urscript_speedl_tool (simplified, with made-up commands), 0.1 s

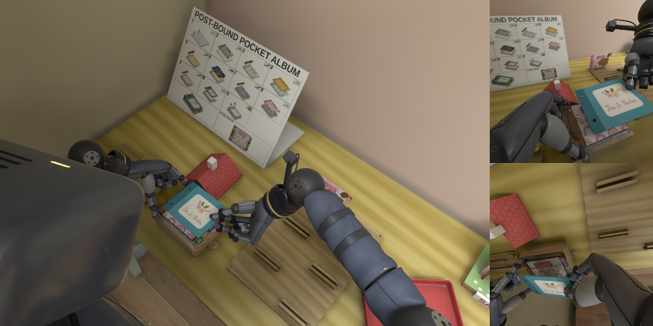R -45 774 423, -98 17 3, 17 98 -14, 0, tips 15 39 124, 24 51 126, 6 53 126, -10 43 56, -22 41 51. L -155 824 504, 42 82 -39, -67 0 -74, 67, tips 15 9 124, 15 -102 125, 7 -44 65, -10 -43 57, -22 -41 51. Base. Camera 896, 2 80 60, 100 -2 0

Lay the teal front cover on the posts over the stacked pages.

right: speedl(in_tool([0.000, 0.000, 0.000, 0.00, 0.00, 0.00]), a=5)
right: rq_move(255)
right: set_thumb([0.000, 0.000, 0.000])
right: set_index([0.000, 0.000, 0.000])
right: set_middle([0.000, 0.000, 0.000])
right: set_ring([0.000, 0.000, 0.000])
right: set_little([0.000, 0.000, 0.000])
left: speedl(in_tool([0.000, 0.000, 0.000, 0.00, 0.00, 0.00]), a=5)
left: rq_move(70)
left: set_thumb([0.000, 0.000, 0.000])
left: set_index([0.000, 0.000, 0.000])
left: set_middle([0.000, 0.004, 0.013])
left: set_ring([0.001, -0.007, 0.013])
left: set_little([0.000, 0.000, 0.000])
set_base([0.000, 0.000, 0.00])
